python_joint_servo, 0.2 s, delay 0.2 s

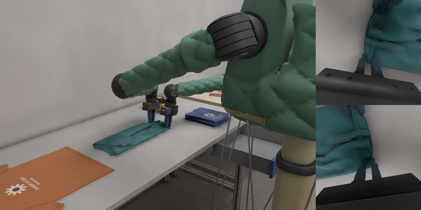R joints 42 45 -70 109 52 -80 59, 654 -180 817, 7 7 -100, 0 -100 -7, 16. L joints 65 4 -92 67 70 -82 -114, 780 -180 817, -7 7 -100, 0 100 7, 16. Torso joints 839. Base. Camera -353 1113 1473, 61 -73 -31, -77 -64 0
right.servo_j([0.732, 0.787, -1.224, 1.899, 0.908, -1.391, 1.037])
right.gripper.move(0.016)
left.servo_j([1.131, 0.062, -1.609, 1.167, 1.215, -1.428, -1.989])
left.gripper.move(0.016)
torso.move(0.839)
base.move(0.000, 0.000, 0.000)

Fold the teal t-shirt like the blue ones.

right.servo_j([0.729, 0.782, -1.224, 1.896, 0.907, -1.387, 1.039])
right.gripper.move(0.007)
left.servo_j([1.130, 0.064, -1.611, 1.166, 1.215, -1.430, -1.991])
left.gripper.move(0.007)
